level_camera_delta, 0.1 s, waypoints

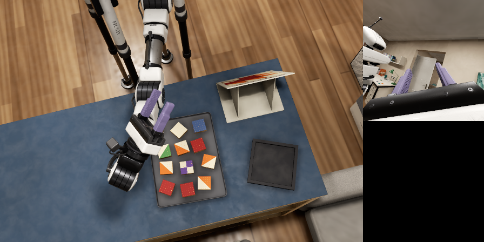R -106 816 347, 50 -50 71, 51 -49 -71, 61. Base. Camera 1433, -7 94 34, 100 7 0

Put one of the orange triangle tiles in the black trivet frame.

R509566482502516530500 B500500500
